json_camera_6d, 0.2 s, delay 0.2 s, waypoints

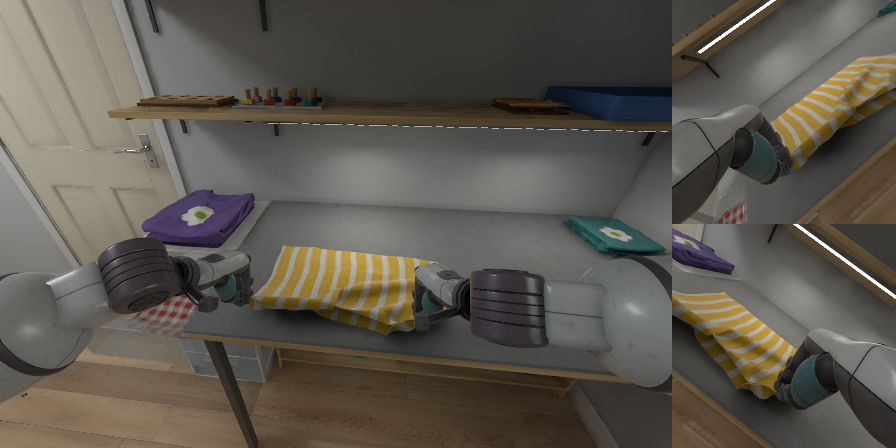R 184 187 564, -1 74 68, -4 -68 73, 0, tips 19 50 153, 31 58 153, 4 59 154. L -210 165 599, 6 74 67, -29 65 -70, 0, tips 17 -51 153, 29 -57 153, 3 -61 154. Base. Head 6 32. Camera 1344, 0 -85 -52
{"right": {"position": [0.184, 0.187, 0.564], "rotation": [-0.999, 0.019, -0.036, -0.039, -0.677, 0.735], "gripper": 0.000, "thumb": [0.019, 0.050, 0.153], "index": [0.031, 0.058, 0.153], "middle": [0.004, 0.059, 0.154]}, "left": {"position": [-0.210, 0.165, 0.599], "rotation": [0.956, 0.150, -0.253, -0.289, 0.651, -0.702], "gripper": 0.000, "thumb": [0.017, -0.051, 0.153], "index": [0.029, -0.057, 0.153], "middle": [0.003, -0.061, 0.154]}, "base": [0.000, 0.000, 0.000], "head": [0.100, 0.550]}

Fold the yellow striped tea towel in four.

{"right": {"position": [0.184, 0.152, 0.543], "rotation": [-0.999, 0.017, -0.035, -0.037, -0.674, 0.738], "gripper": 0.000, "thumb": [0.027, 0.087, 0.135], "index": [0.028, 0.036, 0.142], "middle": [0.007, 0.048, 0.148]}, "left": {"position": [-0.210, 0.131, 0.578], "rotation": [0.956, 0.150, -0.253, -0.288, 0.651, -0.702], "gripper": 0.000, "thumb": [0.026, -0.089, 0.134], "index": [0.028, -0.037, 0.142], "middle": [0.007, -0.048, 0.147]}, "base": [0.000, 0.000, 0.000], "head": [0.100, 0.552]}
